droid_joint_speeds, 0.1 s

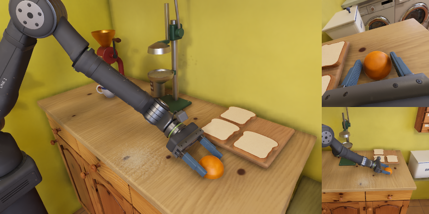R joints 58 49 85 -101 42 -51, 268 -673 22, -23 -88 -42, -97 25 0, 74. Camera -161 -772 433, 77 44 -47, 47 -88 -5

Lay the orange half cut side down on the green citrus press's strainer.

[0.00, 0.00, 0.00, 0.00, 0.00, 0.00, 0.36]
